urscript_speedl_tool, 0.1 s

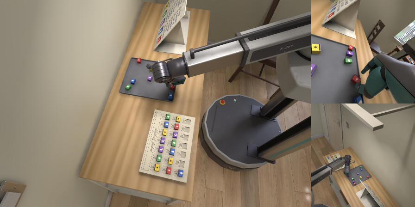R 98 805 572, -1 100 1, 73 0 69, 13, tips 15 26 122, 15 70 123, 6 36 87, -9 31 78, -18 32 71. Base. Camera 855, 1 87 49, 100 -1 0

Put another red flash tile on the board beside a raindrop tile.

speedl(in_tool([0.013, 0.011, 0.014, 0.03, -0.01, 0.11]), a=5)
rq_move(220)
set_thumb([0.000, 0.000, 0.000])
set_index([0.000, 0.000, 0.000])
set_middle([0.000, 0.000, 0.000])
set_ring([0.000, 0.000, 0.000])
set_little([0.000, 0.000, 0.000])
set_base([0.000, 0.000, 0.00])
